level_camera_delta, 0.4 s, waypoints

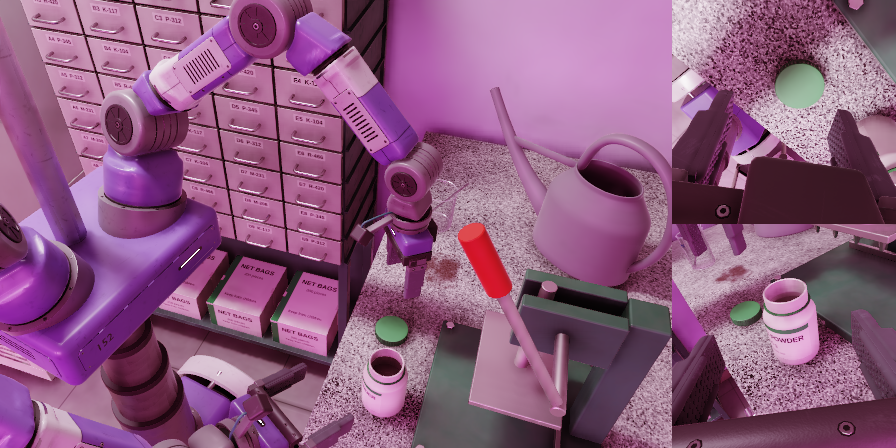R -22 727 430, 74 26 62, 64 0 -77, 94. L 117 742 681, 1 100 0, 28 -1 -96, 73. Camera 873, 0 68 74, 100 0 0

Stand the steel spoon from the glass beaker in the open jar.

R500500500499500500500 L543465576500523497469
